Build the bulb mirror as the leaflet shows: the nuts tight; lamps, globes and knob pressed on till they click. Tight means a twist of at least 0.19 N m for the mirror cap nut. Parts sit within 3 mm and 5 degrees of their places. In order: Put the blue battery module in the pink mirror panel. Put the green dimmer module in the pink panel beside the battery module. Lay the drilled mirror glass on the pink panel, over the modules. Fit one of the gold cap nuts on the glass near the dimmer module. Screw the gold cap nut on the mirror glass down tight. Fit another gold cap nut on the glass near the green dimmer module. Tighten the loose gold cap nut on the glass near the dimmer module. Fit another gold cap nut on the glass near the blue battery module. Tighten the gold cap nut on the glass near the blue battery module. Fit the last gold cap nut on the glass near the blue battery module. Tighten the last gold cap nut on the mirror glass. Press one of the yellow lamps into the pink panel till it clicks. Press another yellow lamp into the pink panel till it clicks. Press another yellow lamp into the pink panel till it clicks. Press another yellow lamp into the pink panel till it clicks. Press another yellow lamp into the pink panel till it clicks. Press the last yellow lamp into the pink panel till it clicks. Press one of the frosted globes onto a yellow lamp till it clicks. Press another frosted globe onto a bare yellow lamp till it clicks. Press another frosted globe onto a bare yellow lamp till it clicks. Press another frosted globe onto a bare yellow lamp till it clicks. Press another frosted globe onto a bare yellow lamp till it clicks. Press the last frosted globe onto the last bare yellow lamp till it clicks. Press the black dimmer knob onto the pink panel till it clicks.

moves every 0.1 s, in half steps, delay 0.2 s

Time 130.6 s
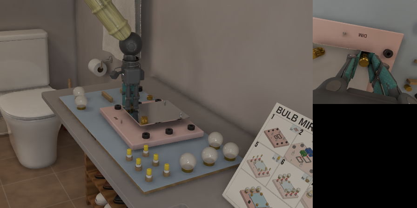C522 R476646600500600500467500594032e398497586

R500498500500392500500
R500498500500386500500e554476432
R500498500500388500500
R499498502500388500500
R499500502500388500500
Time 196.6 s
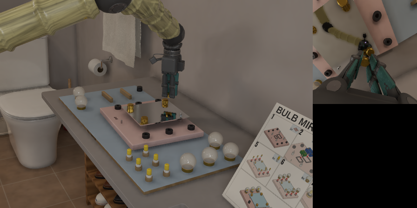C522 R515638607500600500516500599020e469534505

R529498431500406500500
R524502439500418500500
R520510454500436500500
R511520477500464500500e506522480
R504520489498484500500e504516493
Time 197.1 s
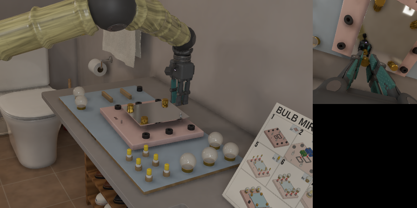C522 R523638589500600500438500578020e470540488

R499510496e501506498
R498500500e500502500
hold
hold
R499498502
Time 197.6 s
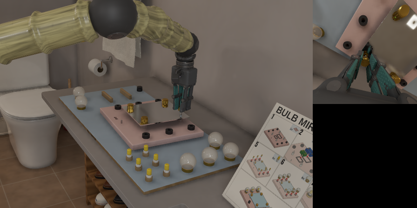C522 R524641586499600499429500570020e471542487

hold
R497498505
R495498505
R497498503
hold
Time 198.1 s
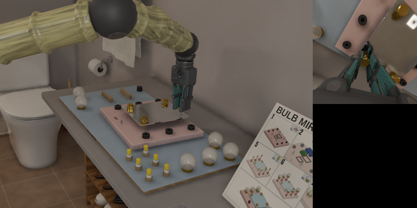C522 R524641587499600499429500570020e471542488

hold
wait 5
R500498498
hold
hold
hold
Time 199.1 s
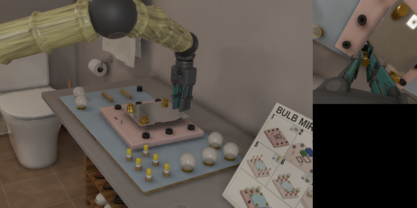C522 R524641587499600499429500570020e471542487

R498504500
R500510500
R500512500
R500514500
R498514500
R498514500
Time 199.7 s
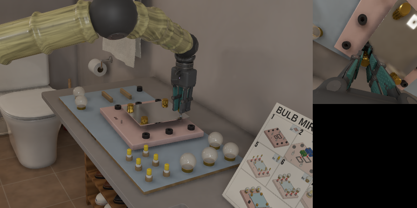C522 R524643587499600499429500570020e471543488

hold
hold
R500502500500514498500
R500502498500536498500
R500502498500566500500e497488505
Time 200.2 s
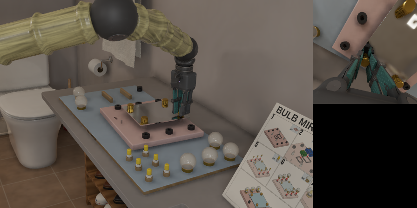C522 R524646587499600499430500571020e471543488

R500502498500590500500
R500502498500604500500e495480512
R500502498500606500500
R500502498500608500500e493478514
R500502498500612500500
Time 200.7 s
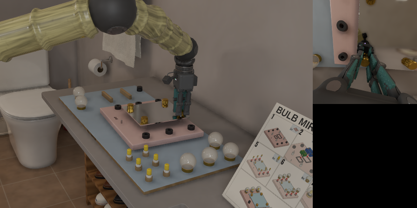C522 R524646587500600499494501600020e470539491

R500502498500612500500e490472519
R500502498500612500500
R500502498500612500500e490470525
R500502498498612500500
R500502498498612500500e487470530
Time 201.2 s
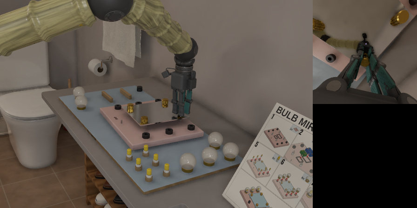C522 R524646587500600500582500557020e467531497

R500502498498612500500
R500502498500610500500
R498502500498608500500e482466543
R498502500498610500500
R498502500500610500500
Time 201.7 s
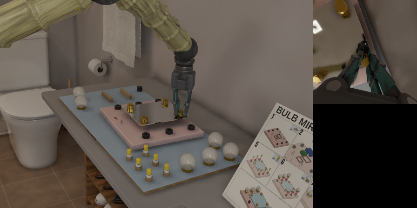C522 R524646587500600500591500459020e463522506

R498502500498612500500e477468551
R498502500498612500500
R498502500500610500500
R498502500500610500500
R498502500498612500500e474478562
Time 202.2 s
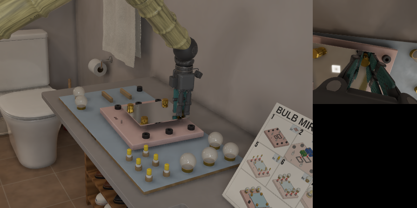C522 R524645587500600500513500401020e457513519

R498504500498610500500
R499504502500610500500
R497504503500610500500
R497504503498610500500e469490567
R497504503498612500500
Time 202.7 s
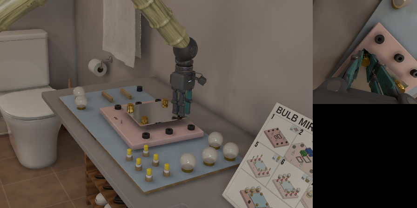C522 R524645586500600500422500438020e449508536

R496504501500610500500
R497504503500610500500
R497504503498610500500e467506570
R497504503498610500500
R497506503500610500500
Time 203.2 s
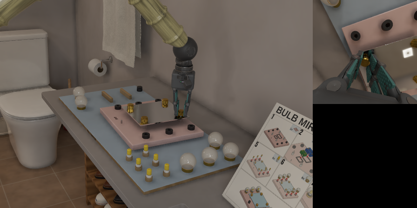C522 R524645586500600500406500535020e440507554

R497506503500608500500
R497506503500574500500
R497506503500530500500
hold
hold
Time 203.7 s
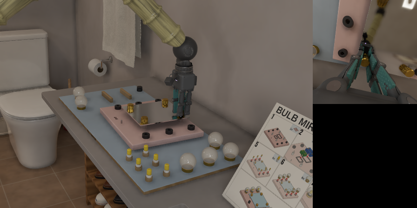C522 R524645586501600499463501593020e434510567

R497506503500500502511
hold
R498502500500498500500
R500498498
R500498498500482500500
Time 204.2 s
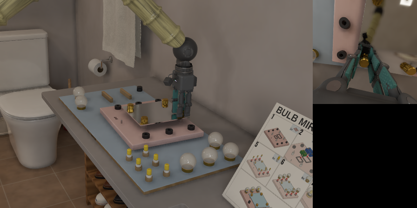C522 R524646587500600499464500593032e434510567

R500500500500442500500e520490462
R500500500500408500500
R500498500500394500500
R498498500500392500500e533490432
R499496504500392500500
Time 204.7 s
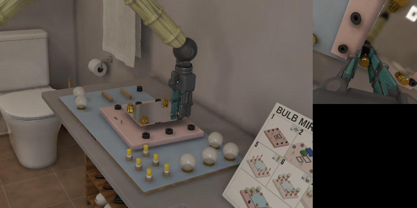C522 R524646586500600499425501566032e439508558

R499498502500392500500
R500500500500392500500e533504432
R500500498500392502500
R501498498500394502500
R500498502500394500500
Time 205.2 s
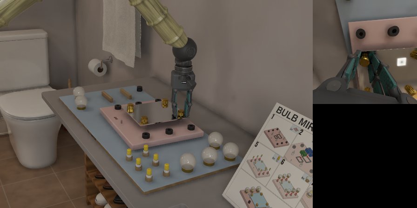C522 R524646587500600499404500472032e447508540

R498498500500394500500e531514433
R498498499500394500500
R500498498500392500500
R499500502500392502500e529528440
R499498502500392502500
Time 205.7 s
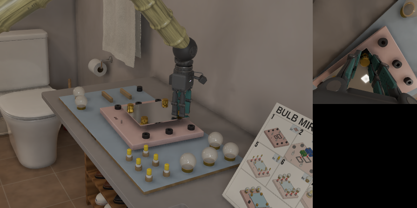C522 R524646586500600499472499404032e455512524

R500498500500394500500
R500500500500394500500e524532447
R500500500500392500500
R500500498500392500500
R498498500500392500500e520536456
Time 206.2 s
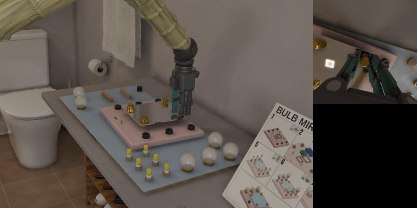C522 R524646587500600499565499424032e462520509

R499500502500392500500
R500500500500394502500
R500500500500392502500e516536465
R498500500500394500500
R498500500500392500500
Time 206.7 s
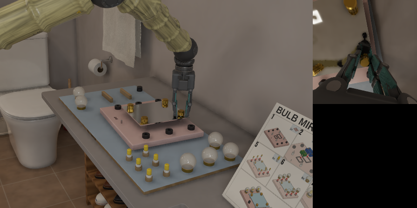C522 R524646587500600499599501514032e467529499

R498498500500392500500e512532472
R500500498500392500500
R500500500500392500500
R498500500500392500500e509530479
R499498502500392500500
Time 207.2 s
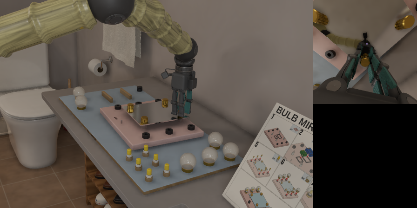C522 R524646586500600499542501591032e470537493

R500498500500392500500
R498498500500392500500e506524484
R498498500500392500500
R500500500500410502500
R500500500500450500500
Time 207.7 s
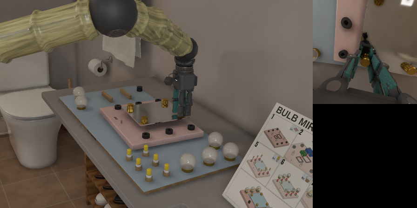C522 R524646587500600499446501584032e472544488

R498500500500484500500
hold
hold
R500498502500500500482
hold
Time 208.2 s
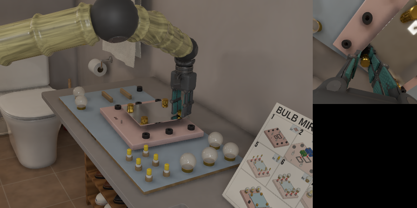C522 R524646587500600499422500562032e472545487

R498498500
hold
R499498496500518500500
R499498496500558500500e498492500
R500498498500592498490
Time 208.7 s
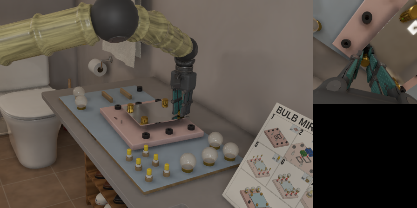C522 R524646587499600499422500563021e472544488

R500498498500606498500e495480512
R500498498500608500500
R500498498498610500500
R500498498498610500500e492474518
R500498498500608500500
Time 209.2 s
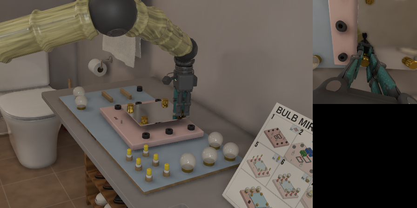C522 R524646587500600500496500600021e470539491

R500498498500608500500
R500498500498608500500e491472525
R500498500498608500500
R500498500500606500500
R500498500500608500500e487468530
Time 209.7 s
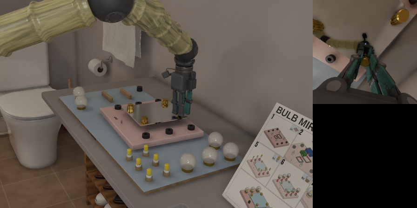C522 R524646587500600500582501557021e468532496

R498498500498608500500
R498498500498606500500e484466537
R498498500498608500500
R498500500500606500500e481466542
R498500500498608500500
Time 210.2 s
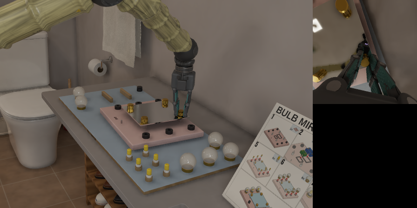C522 R524646587500600500593500462021e464523505

R498500500498608500500e478470546
R498500500500606500500
R498500500500606500500
R498500500498608500500e475472557
R499500502498608500500
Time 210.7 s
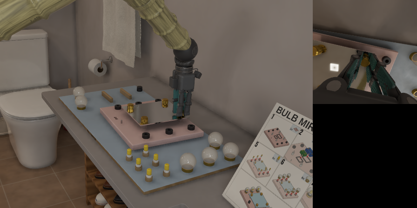C522 R524646587500600500519500402021e458515518

R499500502500608500500
R499500502500606500500e470478563
R498500500498606500500
R498500500498608500500e470486563
R497500503498606500500
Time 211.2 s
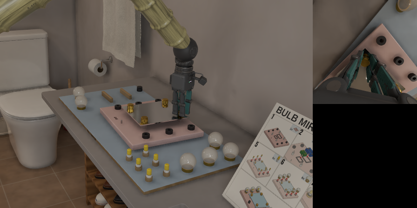C522 R524646586500600500428500431021e450509534

R497500503498606500500
R497502503498606500500e469498567
R497502503498606500500
R496502501500604500500
R496502501500606500500
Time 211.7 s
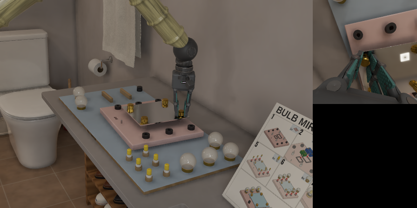C522 R524646586500600499403500523021e442507550

R497502503498606500500e470512565
R497502503498592500500
R497502503498550500500
hold
hold
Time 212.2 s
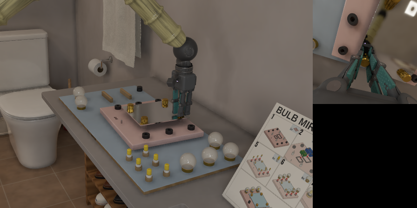C522 R524646586500600500453500588021e436509563

R497502503500498500511
hold
hold
R500500498
R501500496500496500500
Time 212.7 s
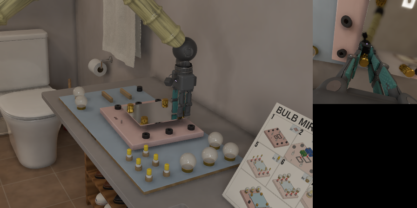C522 R524646587500600499459501591032e435509565

R500500498500462500500
R500498500500418500500
R500498498500394500500
R500498498500390500500e535492430
R498498500500388500500
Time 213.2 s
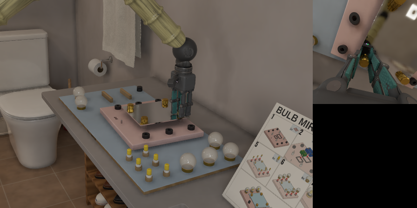C522 R524646587500600499434501575032e437508560

R499498504500388500500
R499498502500388500500e535504430
R500498502500388500500
R501498498500388502500
R500498500500386500500e535518430
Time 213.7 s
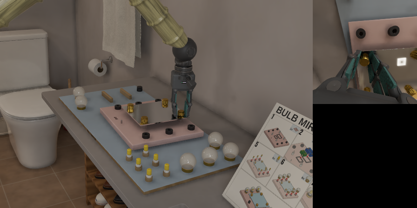C522 R524646587500600499404500471032e448508538

R500498498500386500500
R498498500500388500500
R498500500500388500500e532526437
R500500500500390500500
R501500498500388500500
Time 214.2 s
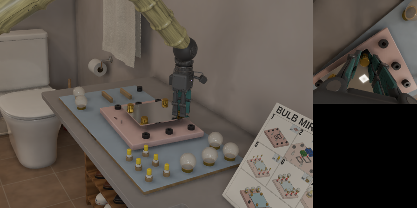C522 R524646587500600499478499402032e456513521

R500500500500386500500e526536444
R498500500500388500500
R498498500500388500500e523538451
R499498502500388500500
R498500500500388500500
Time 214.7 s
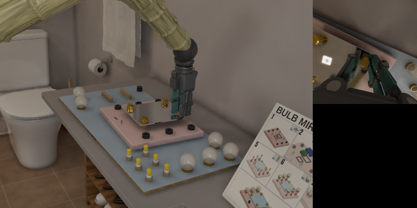C522 R524646586500600499573499432032e463522506

R500500498500388500500e519538460
R500498500500388500500
R500500500500388500500e515536470
R499500502500392500500
R498498500500392500500e512532474
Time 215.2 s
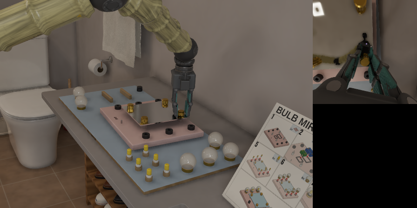C522 R524646586500600499596500529032e467531497

R498498499500392500500
R500500500500392500500e511532477
R500500500500394500500
R500500500500392500500
R498498500500392500500e506524484
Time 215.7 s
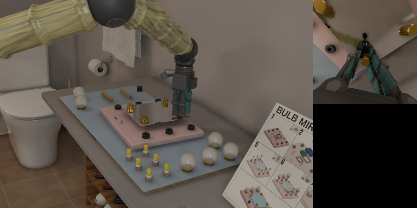C522 R524646587500600499527501596032e470539491

R499498502500414500500
R498500500500454500500
hold
R498498500
hold
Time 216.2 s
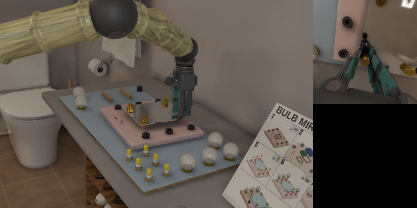C522 R524646587500600499458501591032e471543489

hold
R498500500500500500482
hold
hold
hold
